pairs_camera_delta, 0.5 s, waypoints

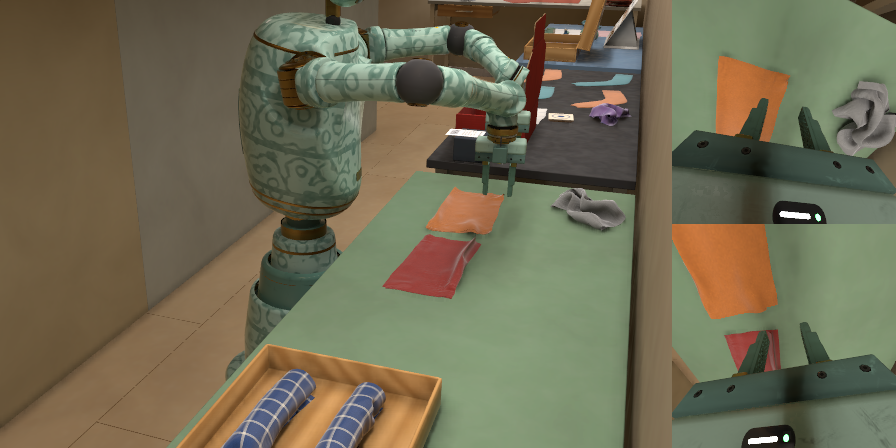R 374 -79 1758, 0 93 37, 97 8 -22, 44. L 446 -179 2006, 0 93 38, 96 10 -25, 44. Base. Camera 1512, 0 -93 -38

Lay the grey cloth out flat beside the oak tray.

R: position x=-1 y=+0 z=-1 rotation rx=+0.1 ry=+0.0 rz=-0.1 | L: position x=-1 y=+0 z=-1 rotation rx=+0.1 ry=+0.0 rz=-0.1 | base forward=+6 left=+30 turn_left=+0.6
